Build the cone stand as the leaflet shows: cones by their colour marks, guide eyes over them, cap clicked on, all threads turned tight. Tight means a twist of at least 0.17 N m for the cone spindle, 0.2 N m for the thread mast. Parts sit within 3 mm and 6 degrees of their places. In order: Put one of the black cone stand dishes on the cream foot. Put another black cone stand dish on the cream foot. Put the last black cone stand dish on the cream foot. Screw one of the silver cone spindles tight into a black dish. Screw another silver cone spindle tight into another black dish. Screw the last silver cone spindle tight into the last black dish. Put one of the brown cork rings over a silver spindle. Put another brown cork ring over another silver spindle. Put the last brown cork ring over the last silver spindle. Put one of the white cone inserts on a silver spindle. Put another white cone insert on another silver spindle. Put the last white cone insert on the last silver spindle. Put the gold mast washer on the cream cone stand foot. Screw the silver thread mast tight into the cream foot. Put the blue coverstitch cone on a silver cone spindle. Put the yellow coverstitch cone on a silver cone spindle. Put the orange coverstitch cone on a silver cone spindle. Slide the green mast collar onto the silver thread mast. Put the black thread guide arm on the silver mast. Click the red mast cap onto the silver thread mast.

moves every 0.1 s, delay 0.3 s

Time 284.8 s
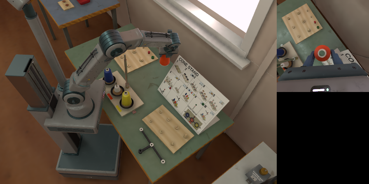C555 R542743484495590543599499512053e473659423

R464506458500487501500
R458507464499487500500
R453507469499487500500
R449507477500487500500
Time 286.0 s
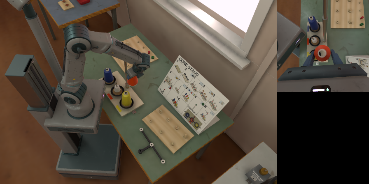C555 R488751453473590534578499563053e441642410

R464511511500491501500
R477512507500493501500
R488511504500495500500
R495507502
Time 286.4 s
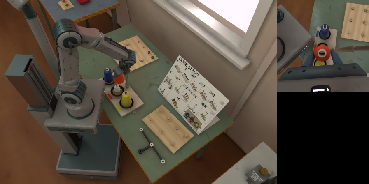C555 R468754459468590529566500575053e431640414

hold
hold
hold
R502508500
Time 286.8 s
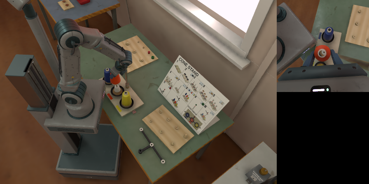C555 R463758461466590527561500579053e432640415

R502518500500500501500
R503531501e542511494
R503540501
R502543500
R500541500
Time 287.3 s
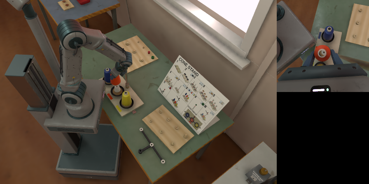C555 R463762461465590527561500579053e437641415

R500531500
R500521500
R500510500
hold
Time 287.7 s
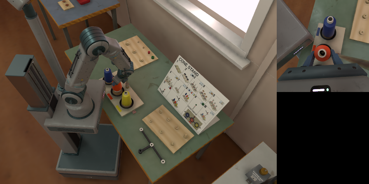C555 R464780461465590526561501579053e458649413

hold
R500500500500500500517
hold
hold
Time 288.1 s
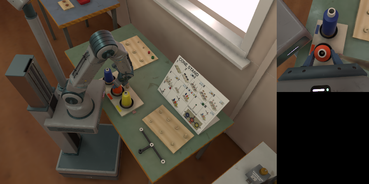C555 R464785461465590526561501579053e465653414

hold
R500498499
R500491499
R500483500
R500476500
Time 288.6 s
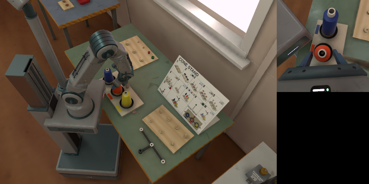C555 R464785461465590526561501579070e465653414

R503473499
R514479494499498500500
R526486489499496499500
R540491484499495498500
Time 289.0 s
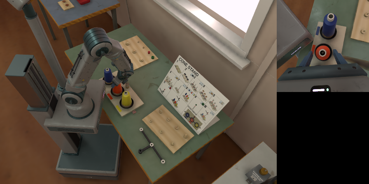C555 R464779461465590526561500579070e457649413

R549492482498493496500
R554495486496493495500
R555498496495495492500
R550503514493497489500
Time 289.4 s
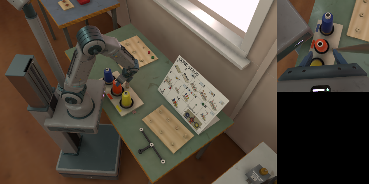C555 R474772457466591524557500582070e454647412

R542507531491500486472
R531511544490502484500
R522512550491504484500
R517512553492503486500
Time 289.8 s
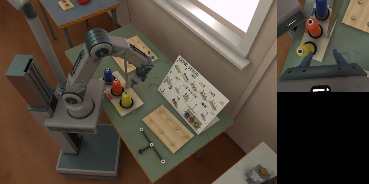C555 R497771455474595515551501586070e461651414

R515511554493502488500
R512511555495499491500e507518541
R510510556498496494500
R510510556501492499500
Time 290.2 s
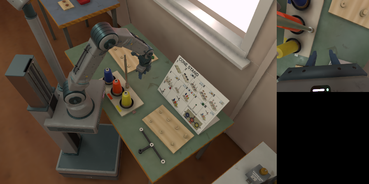C555 R508776475495600502554501584042e464655431

R510509556502488502500
R512511554502488502500
R515513553501489499500
R517516552499491495500
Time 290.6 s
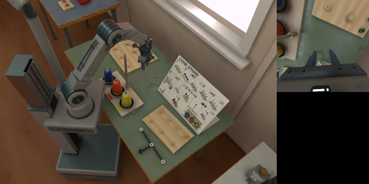C555 R514780501502600498547501588042e471667450

R519517551498492492500
R520518550498493491500
R521519547498493490500
R518521540498494491500
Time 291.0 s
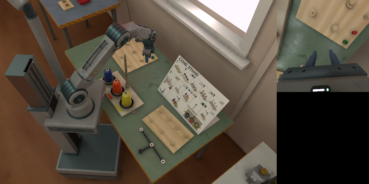C555 R519785520504600498534501594042e475679460

R514521532499496493500
R510518520500497495500
R506514510500498497500
R502508504
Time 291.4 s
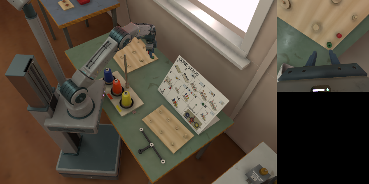C555 R527793540516599495525501597042e474697476

R501503501500500499500
hold
hold
R498507498
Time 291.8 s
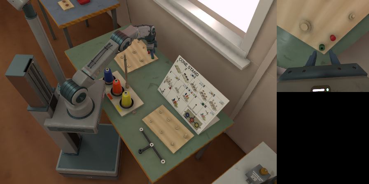C555 R530800546521598495522500598042e474706481

R498516497
R498520498
R500517499
R500510500
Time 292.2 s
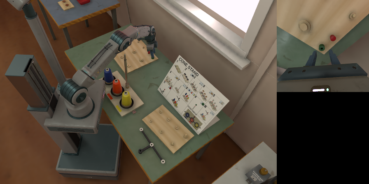C555 R530801546521598495522500598042e474706481

hold
hold
R500500500500500500460
R500500500500500500460
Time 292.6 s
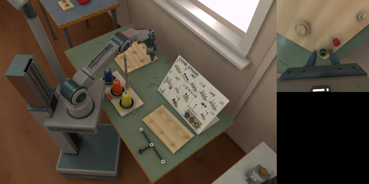C555 R529808545521598495522500598042e474710482

R500500500500500500474
hold
hold
hold
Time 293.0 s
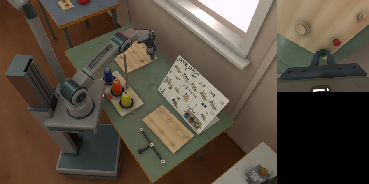C555 R529808545521598495522500598023e474710482

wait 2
R500492500
R499483500501501500500e502489495
R497470496501506500500
R495462490500511500500
R490456484499515500500
R485455478499517501500
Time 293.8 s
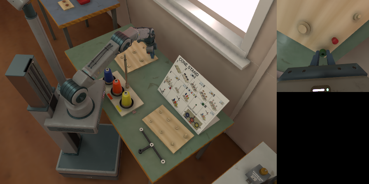C555 R529803545521598495523500597023e474708481

R481456472499518501500
R480458469499518500500
R478461467499518500500
R477463466500518501500
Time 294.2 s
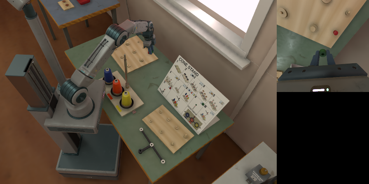C555 R525785538520598491544500590023e470693477

R476464465500518501500
R476464464499518501500
R476465465499517500500
R475465465499517500500
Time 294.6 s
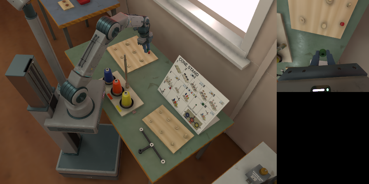C555 R515768524517598486566499575023e462674468

R476464464499518501500
R476464465499518501500
R477465465499518501500
R476465465499518500500
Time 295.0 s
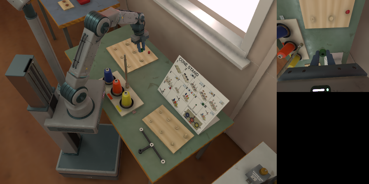C555 R505753509513598482583499556023e452659457

R476464464500518500500
R475464464500518501500
R476466464499518501500
R476468466499517501500
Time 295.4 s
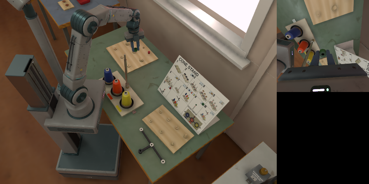C555 R495739494508598480595499532023e441649444

R478473469499515500500
R482480473499512500500
R488491481500509501500
R492499488500506501500
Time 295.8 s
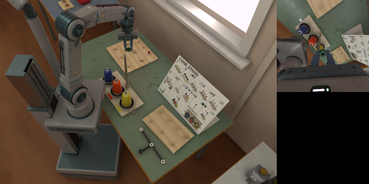C555 R485725480502598479600500507023e430642430

hold
R499501498
hold
hold
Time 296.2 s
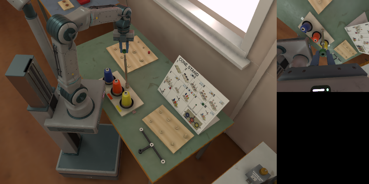C555 R480721472499598479600500496023e424640422

hold
R501502500
R501504500
R502505499
R502504498
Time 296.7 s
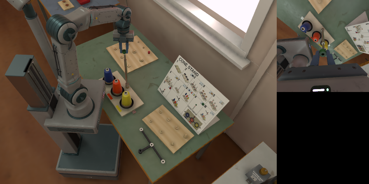C555 R480721472499598478600500496023e424640422

R501505499
R500505500
R500506500
R500505500
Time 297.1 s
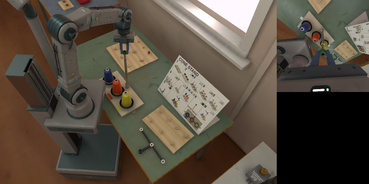C555 R481723472499598478600500496023e424640423

R500504500
hold
hold
R500505500
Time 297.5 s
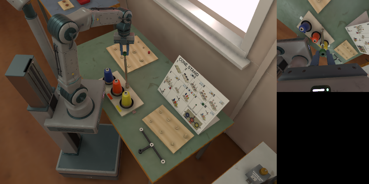C555 R481726472499598478600500496023e425640423

R500512500
R500518500
R500520500
R500518500
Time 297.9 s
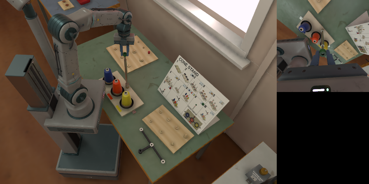C555 R481727472499598478600500496023e425640423

R500513500
R500507500
hold
hold
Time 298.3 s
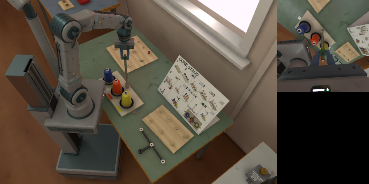C555 R481735472499598478600500496023e427640426

R500501500500500500511
hold
hold
hold
R500495500
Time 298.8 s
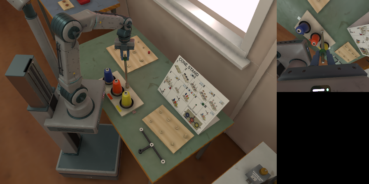C555 R481736472499598478600500496024e427641426

R500486500
R500477500
R500469499500501500500
R502472495500502500500
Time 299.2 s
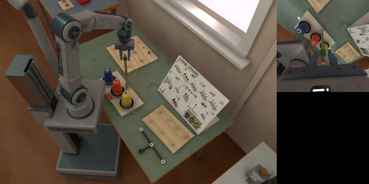C555 R481736472499598478600500496034e427641426

R506483489500503500500
R512498480501505500500
R519511469502508500500
R523519461502509500500
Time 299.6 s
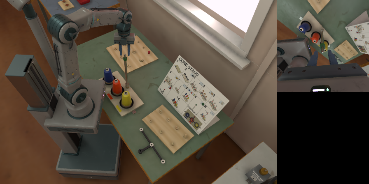C555 R481725471499598479600500494034e425640423

R525524458502510499500
R524527457502511499500
R522528456502511499500
R521528456502510499500
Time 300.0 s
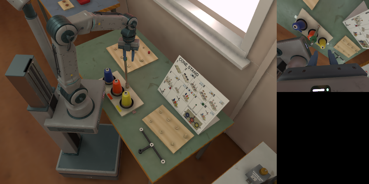C555 R490729457496598481599500483034e425640420

R519528455502510499500
R517528454502511499497
R516527454502511499500
R515527454502510498500
